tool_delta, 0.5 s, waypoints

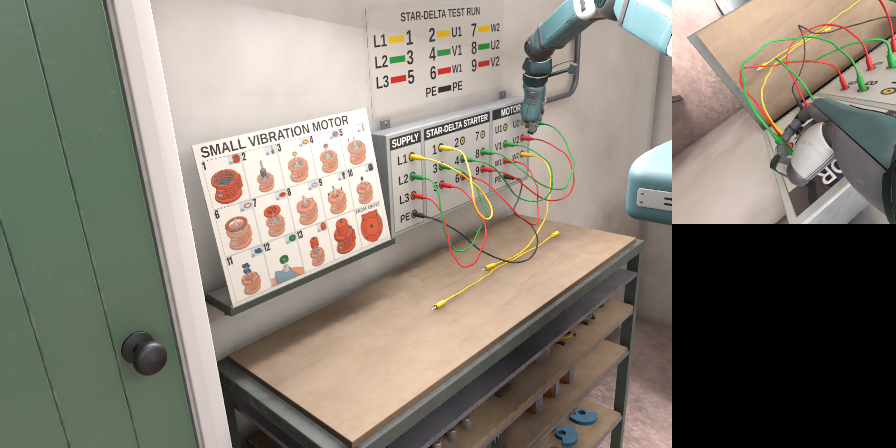R 553 305 1597, 34 64 68, -51 74 -44, 0, tips 18 36 107, 19 57 108, 7 45 62. Camera 1472, -3 33 94, 100 9 0

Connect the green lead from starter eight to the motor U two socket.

R489500506500496494501t500505498i501494496m500500500
